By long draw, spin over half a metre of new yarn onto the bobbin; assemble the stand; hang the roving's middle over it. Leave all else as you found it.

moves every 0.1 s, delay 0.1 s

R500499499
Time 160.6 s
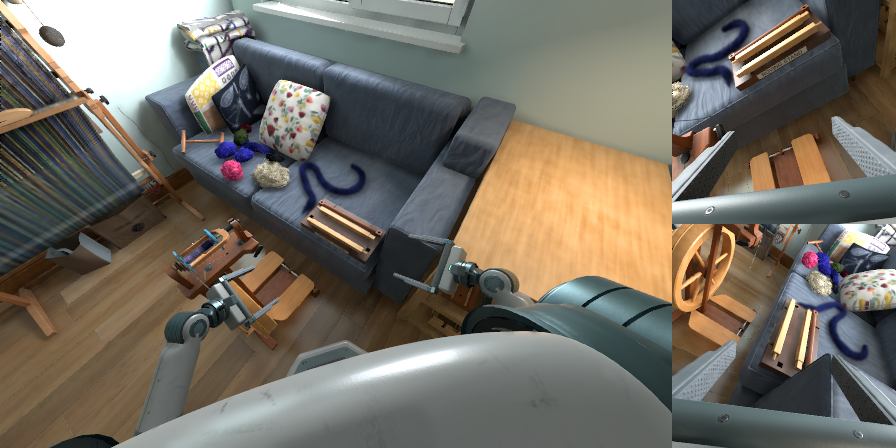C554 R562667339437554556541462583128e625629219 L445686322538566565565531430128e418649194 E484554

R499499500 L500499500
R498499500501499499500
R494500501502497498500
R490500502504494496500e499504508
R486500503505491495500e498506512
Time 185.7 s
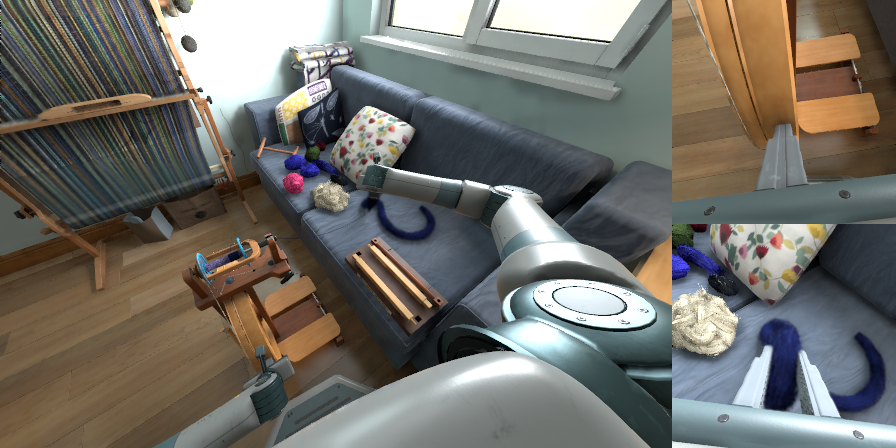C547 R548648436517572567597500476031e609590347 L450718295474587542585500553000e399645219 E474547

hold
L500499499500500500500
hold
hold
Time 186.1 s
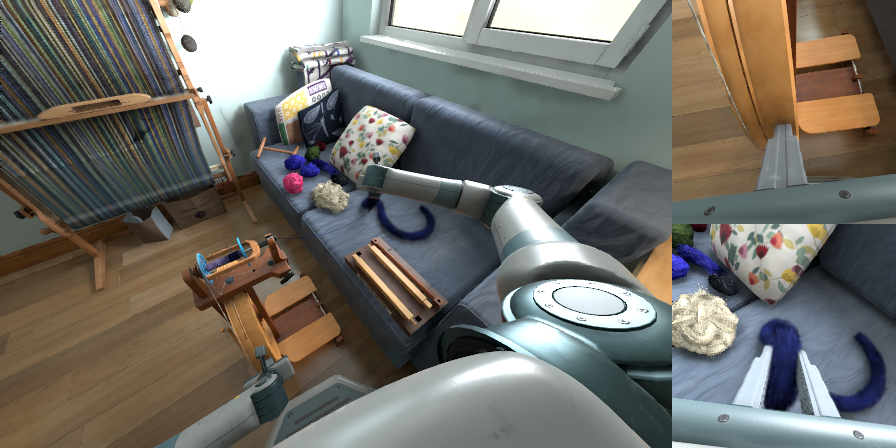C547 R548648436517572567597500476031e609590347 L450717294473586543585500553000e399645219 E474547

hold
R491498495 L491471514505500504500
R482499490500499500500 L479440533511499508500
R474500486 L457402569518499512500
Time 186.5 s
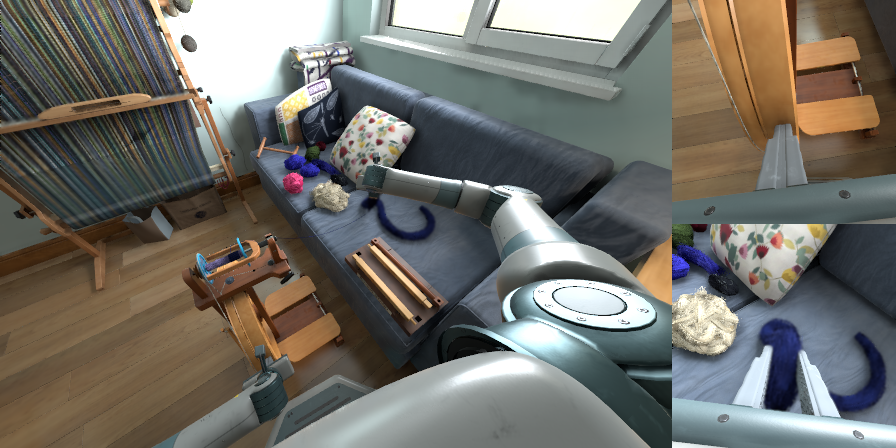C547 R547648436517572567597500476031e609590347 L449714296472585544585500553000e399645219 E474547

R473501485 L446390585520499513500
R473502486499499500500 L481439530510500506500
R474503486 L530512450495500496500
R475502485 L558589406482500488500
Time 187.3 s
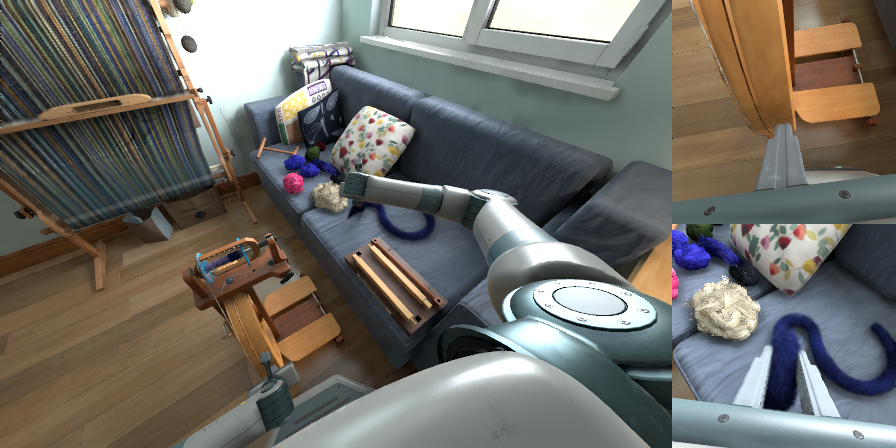C547 R531650427515573567598500478031e600595350 L455724289475589538584501554000e402647217 E474547

R474502485500498500500 L471429545514500508500
R474502484 L452384574524500514500
R474502484 L436363599527500517500
R474503485499499500500 L457402564519499512500
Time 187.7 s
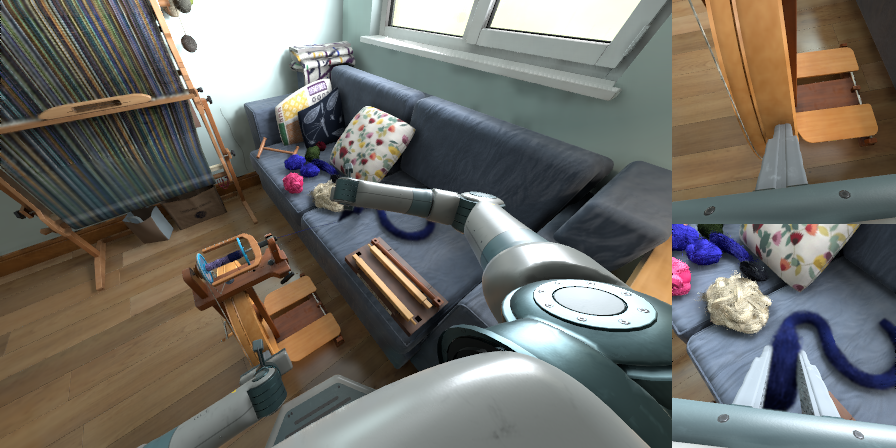C547 R523651423514573567598500480031e594598351 L446704302469582549585500553000e398644221 E474547

R474503485 L510478482501499501500
R475502485499499500500 L551561418486500491500
R477500484 L560620405477500486500
R478501485500499500500 L543634430477500486500
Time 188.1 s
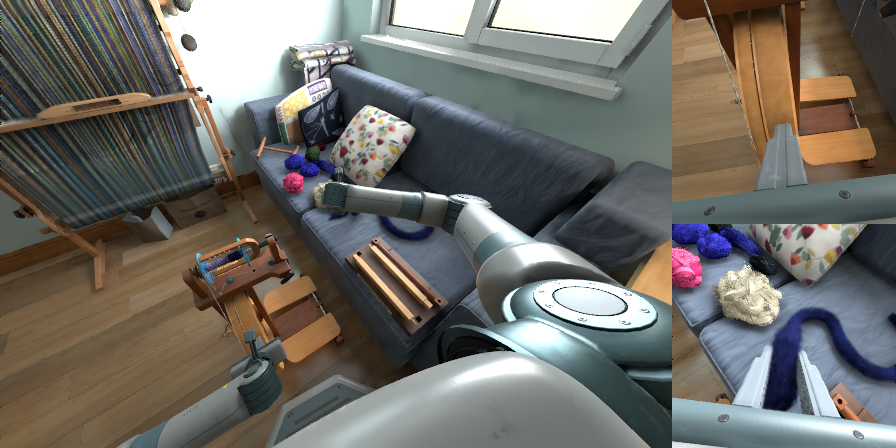C547 R515652418513574566598500480031e589600351 L448698300468580550584500554000e396642224 E474547

R477503486500499500500 L519595467483500490500
R475504486 L498530502494500496500
R475503484500499500500 L477454535509500505500
R475502483499499500500 L460399562520500512500
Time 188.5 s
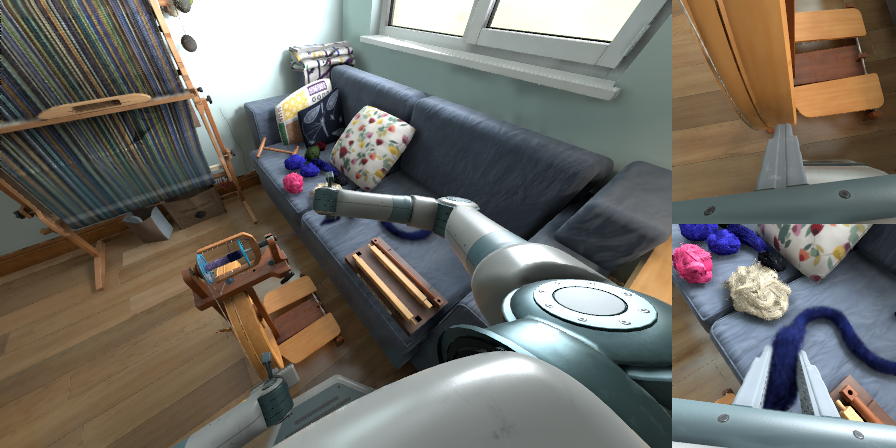C547 R507653414513574566598500481031e583602352 L454725290476590537584501554000e403647217 E474547

R478502485499498500500 L442369590526500516500
R481502487 L444379586524500514500
R487502492 L488447517509500505500e490491514
L538526440492500495500
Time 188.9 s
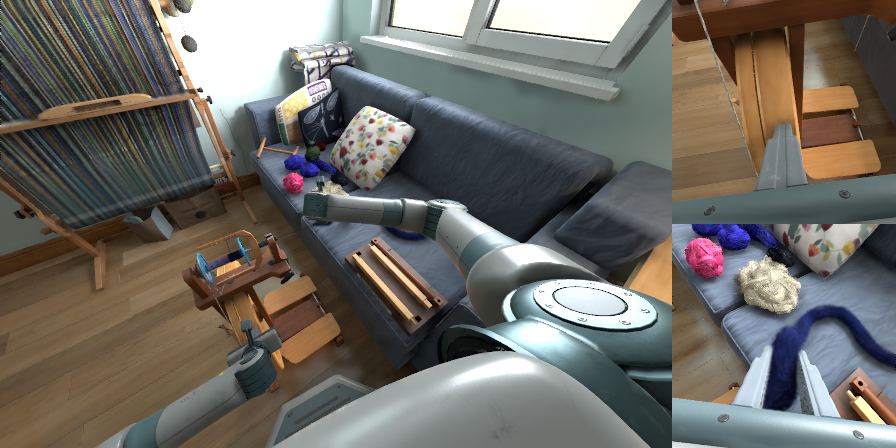C547 R500654409512574566599499483031e577605352 L438689314464574557584500554000e394640227 E474547

L560599406480500488500
R502497499 L553637416475500485500
R504498502 L528615453480500488500
R505499504 L506562487489499492500
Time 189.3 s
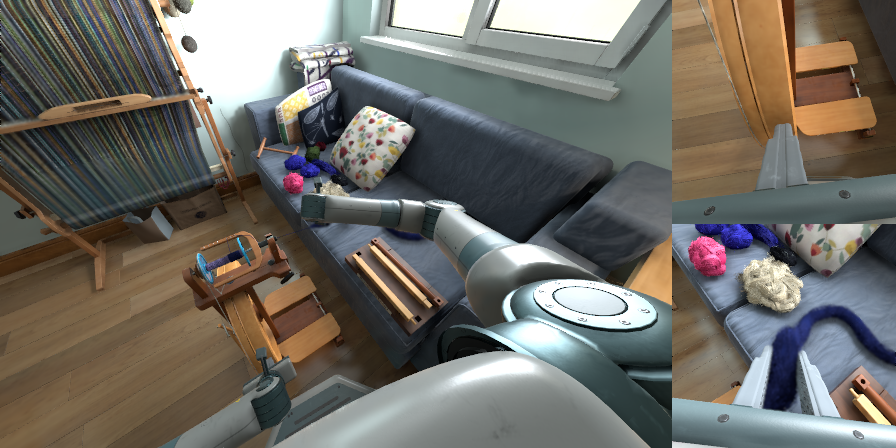C547 R499654409512574566599500483031e575605353 L453717291473587541585501553000e400645219 E474547

R505499503 L484482523504500501500
R505498502 L468418550516500510500
R505498502 L449377580524500515500
R505498502 L436364600526499517500
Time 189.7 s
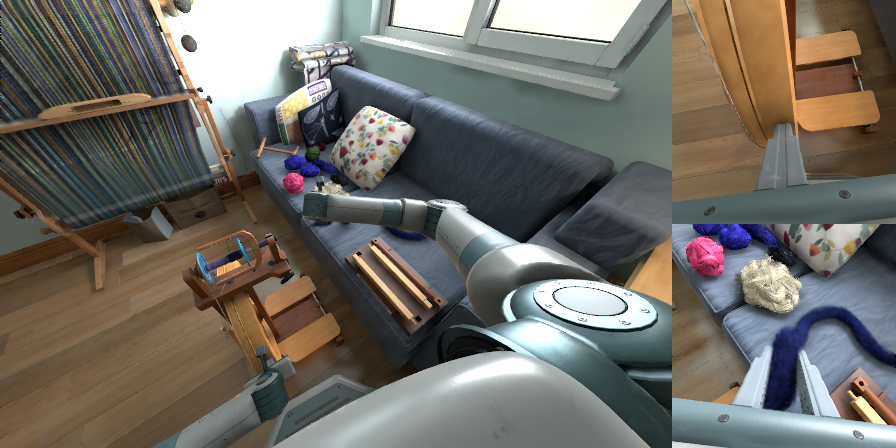C547 R501654410512574566599500483031e577605352 L450713296472586544585500553000e400645220 E474547

R505499503501501500500 L465417551515499510500
R505499503 L520495467498500499500
R506498502 L556576411484500490500
R506496500 L559628407477500485500
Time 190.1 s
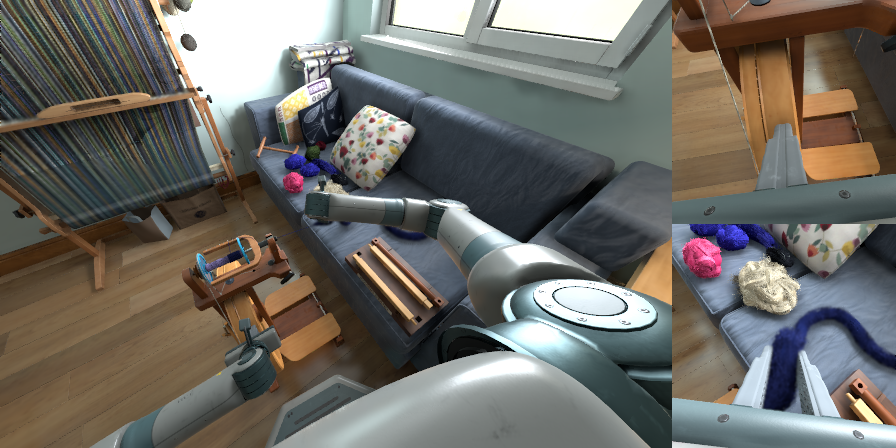C547 R503654410512574566598500482031e578604351 L443691306466577554584500554000e393640228 E474547

R505497501 L538629438478500486500
R504500503 L514585474
R504499504 L493514509497500498500
R505498503 L474441540512500507500
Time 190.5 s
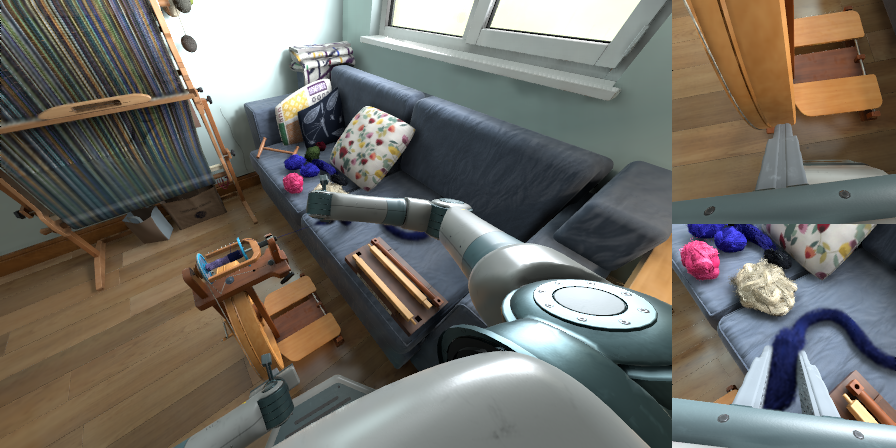C547 R504654411512574566598500482031e579604352 L455727288476590536584501554000e403647217 E474547

R505497502 L457391569522500513500
R505498502 L439364596527500516500
R505499502 L450389578521499513500
R505500503 L499463501505499503500
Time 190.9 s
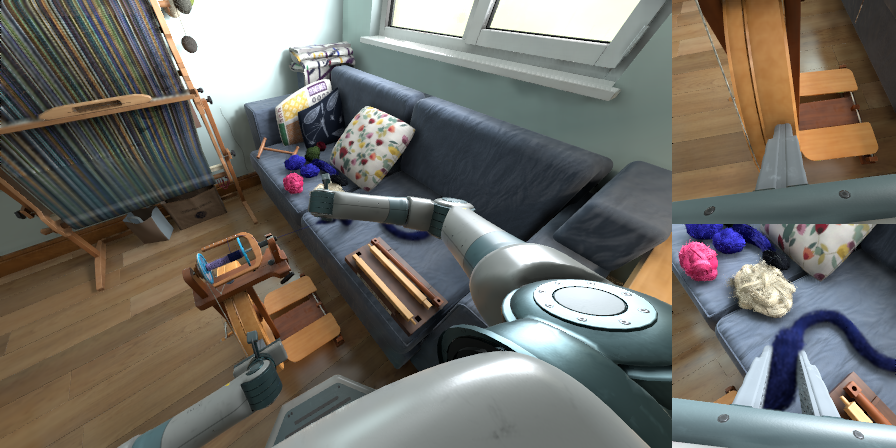C547 R505653413512574566598500482031e580603353 L442695310466577554584500554000e395642224 E474547

R505499503 L544545429489500494500e521519469
R505496501 L560610405479500487500
R505496501 L548637422476500485500
R505498503 L523605460481500488500
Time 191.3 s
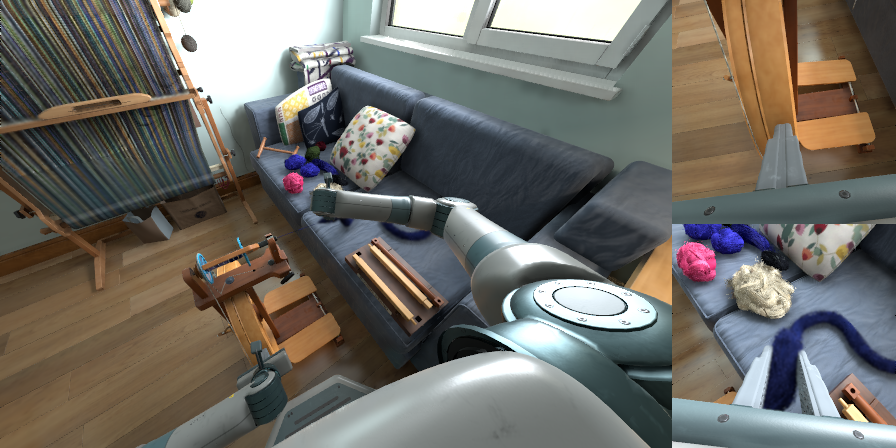C547 R507653413512574566598500482031e582603352 L451707295470584546584500554000e397644222 E474547

R505500504500501500500 L502547494491500494500
R505499503 L481467529506500503500
R505498502 L465408556518500511500
R505498502 L446372586525500516500
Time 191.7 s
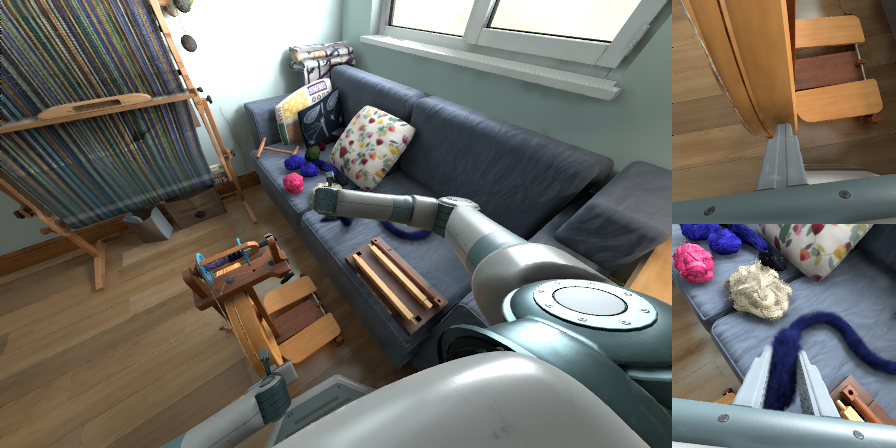C547 R508653414513574566598500482031e583602352 L452720293474588539584500554000e401646219 E474547

R505498502 L439370596526500516500
R505499503 L477432535513500507500
R505499503 L529511453496500497500
R505497501 L558589408482500489500
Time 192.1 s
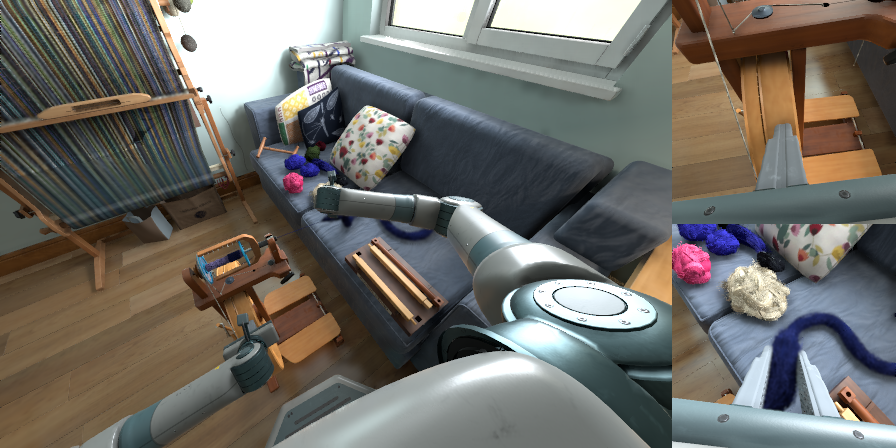C547 R510653415513574566598500481031e585602351 L439688313464574557584500554000e392638230 E474547

R505496500 L556635411475500485500
R504497502 L533623446478500487500
R504500503 L511574480
R505499503 L489498516501500499500
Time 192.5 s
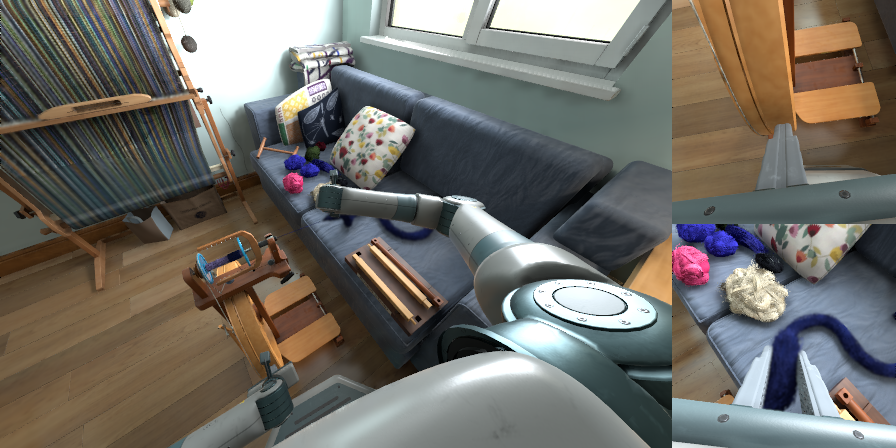C547 R511652416513574566598500481031e586601352 L455726288476590536584501554000e402647218 E474547

R505498502 L471429544515500508500
R505497502 L453384574524500514500
R505498502 L436362599527499517500
R505498502501501500500 L459402564518499511500
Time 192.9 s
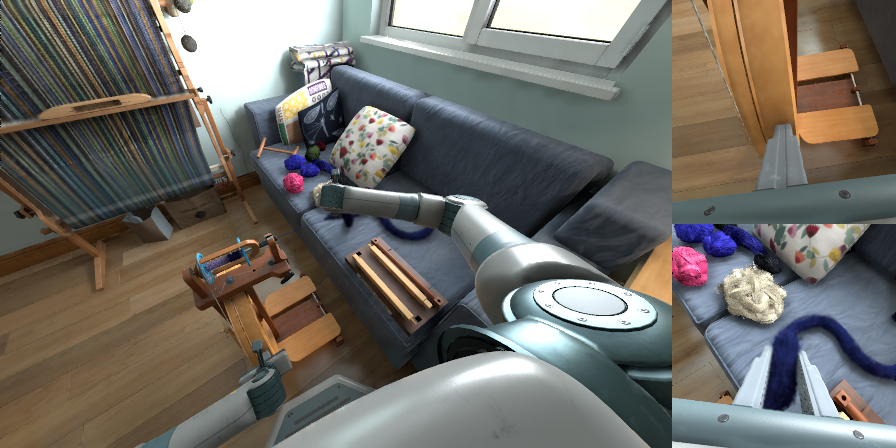C547 R513652417513574566598500481031e587601352 L446704302469581549585500553000e397644222 E474547

R505499503 L511478482501500501500
R505498502 L551561418486500492500
R505496501 L559620406477500486500
R505497501 L543634430477500486500
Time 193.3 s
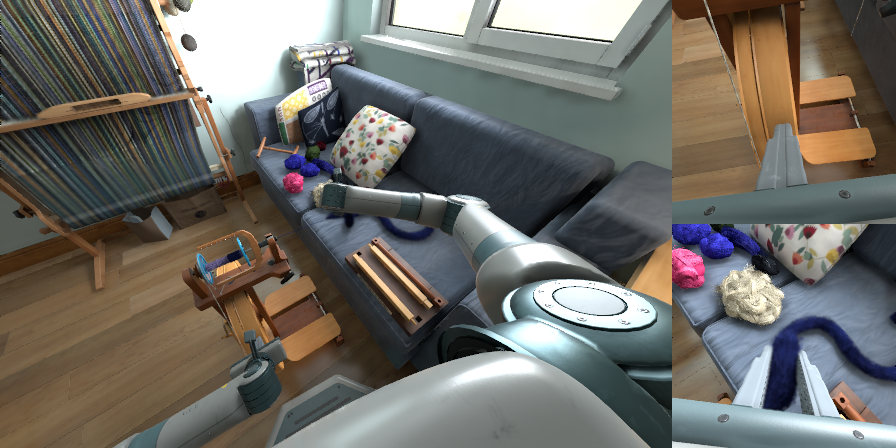C547 R515652418513573567598500481031e588601351 L448698300468580550584500554000e395642225 E474547

R504499503 L519595467483500489500
R505500503 L498531501494500496500
R505499502 L478454534509500505500
R505498502 L461400562520500512500e472480529
